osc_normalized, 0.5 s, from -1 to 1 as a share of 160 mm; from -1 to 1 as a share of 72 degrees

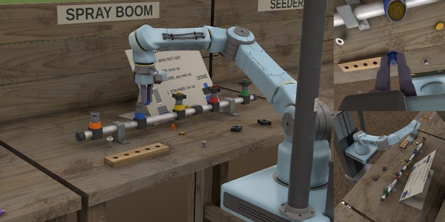R 538 210 965, -1 -1 -100, 2 -100 1, 12. Base. Camera -745 1193 1375, 74 -62 -27, -64 -77 1

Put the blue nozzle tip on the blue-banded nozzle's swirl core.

[0.337, -0.089, 0.006, 0.000, 0.000, 0.000, 0.89, 0.000, 0.000, 0.000]
